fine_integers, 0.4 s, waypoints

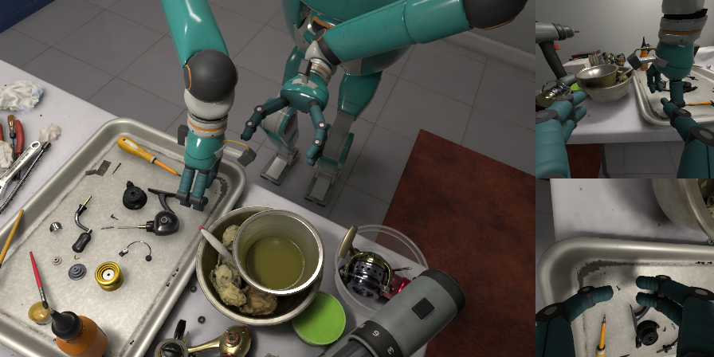R 704 -12 764, 22 4 -97, 96 17 22, 27, tips 0 -23 129, 12 21 131, -12 21 131. L 585 74 839, 97 5 -23, 1 -99 -16, 108, tips 0 63 145, 12 -62 147, -12 -62 147. Camera 1026 223 1375, -55 -20 -81, -46 88 9
70388,-1220,76365,19146,22896,2549,2667,0,-2262,12923,1152,2124,13091,-1152,2106,13080,58539,7390,83893,-23553,1335,-18647,10760,0,6301,14529,1151,-6169,14695,-1152,-6169,14671

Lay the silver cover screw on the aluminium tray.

71975,-3238,76722,19984,21310,2957,4641,0,-3262,13023,1152,3124,13091,-1152,3106,13080,58550,7413,83841,-23512,1281,-18627,10794,0,6302,14523,1152,-6204,14688,-1152,-6204,14664
